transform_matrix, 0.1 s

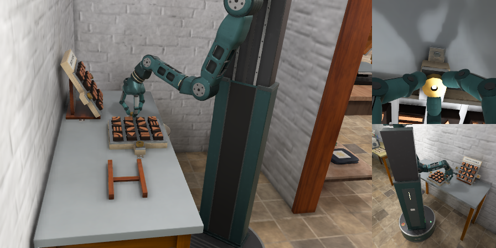R 79 -431 46, 0 0 -100, -35 94 0, 23, tips 0 -20 152, 17 10 152, -17 10 152. Base. Camera 1215 411 637, -81 -41 -41, -49 87 9
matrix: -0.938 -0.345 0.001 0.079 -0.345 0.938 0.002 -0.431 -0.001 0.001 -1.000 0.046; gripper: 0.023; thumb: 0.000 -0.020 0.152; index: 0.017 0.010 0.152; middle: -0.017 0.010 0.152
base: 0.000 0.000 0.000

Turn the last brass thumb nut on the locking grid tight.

matrix: -0.984 -0.180 0.000 0.080 -0.180 0.984 0.003 -0.431 -0.001 0.003 -1.000 0.046; gripper: 0.008; thumb: 0.000 -0.009 0.147; index: 0.004 0.002 0.145; middle: -0.003 0.002 0.145
